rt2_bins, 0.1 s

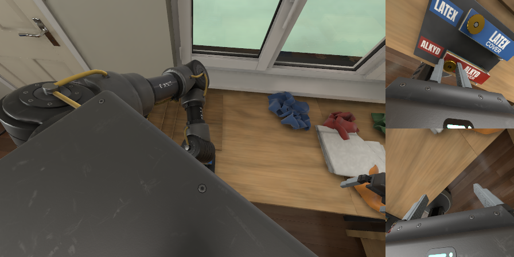R 517 -357 930, 0 0 -100, 0 -100 0, 110. L 201 179 798, 0 0 -100, 76 -65 0, 29. Head 40 60. Camera 101 43 1495, 38 32 -87, 64 -77 0

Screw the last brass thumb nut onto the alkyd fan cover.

0 128 128 128 128 128 128 0 128 128 128 128 128 85 211 128 128
